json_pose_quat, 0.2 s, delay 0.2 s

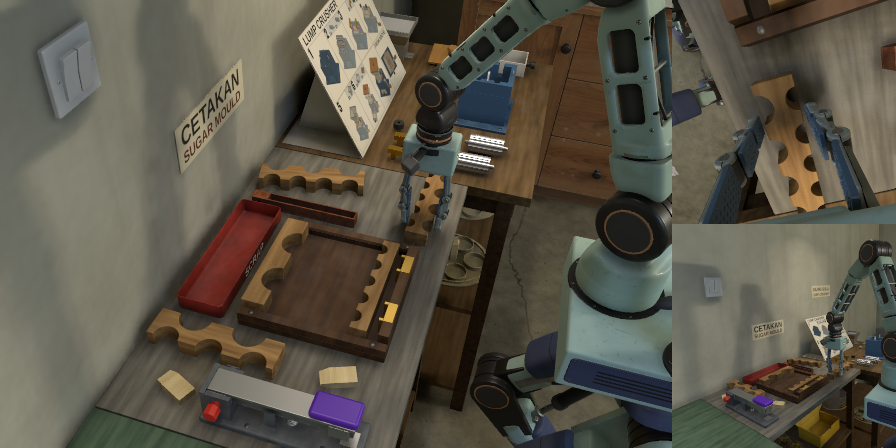R 373 -149 35, 0 0 -100, 100 -3 0, 54. Base. Camera 250 875 881, 21 -73 -65, -95 -30 3
{"arm": {"position": [0.373, -0.149, 0.035], "rotation": [0.002, 0.718, 0.696, -0.001], "gripper": 0.054}, "base": [0.000, 0.000, 0.000]}

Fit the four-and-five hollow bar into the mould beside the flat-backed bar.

{"arm": {"position": [0.373, -0.149, 0.033], "gripper": 0.034}}
